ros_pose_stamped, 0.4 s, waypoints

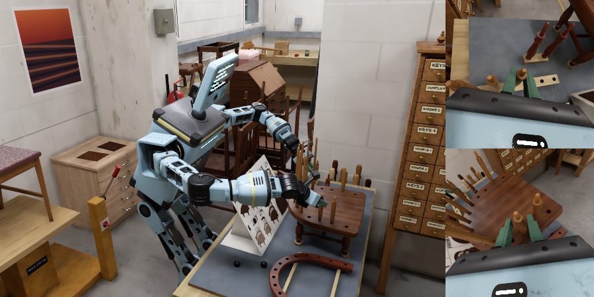R 723 -155 1021, 45 68 -58, 84 -55 0, 30. L 607 350 889, 71 -28 -65, -36 -93 1, 16. Base. Camera 890 -1379 1755, -40 83 -39, 91 42 -2
right_pose: {position: {x: 0.7225, y: -0.1546, z: 1.0210}, orientation: {x: -0.784, y: -0.422, z: -0.401, w: 0.217}}
right_gripper: {position: 0.0304}
left_pose: {position: {x: 0.6069, y: 0.3501, z: 0.8888}, orientation: {x: 0.893, y: -0.163, z: 0.412, w: 0.080}}
left_gripper: {position: 0.0163}
base: {forward: 0.0000, left: 0.0000, turn_left: 0.000}

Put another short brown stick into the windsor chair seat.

right_pose: {position: {x: 0.6141, y: -0.1953, z: 1.1181}, orientation: {x: -0.801, y: -0.383, z: -0.414, w: 0.200}}
left_pose: {position: {x: 0.6117, y: 0.3336, z: 1.0318}, orientation: {x: 0.884, y: -0.205, z: 0.409, w: 0.096}}
left_gripper: {position: 0.0000}
base: {forward: -0.0002, left: -0.0002, turn_left: 0.000}
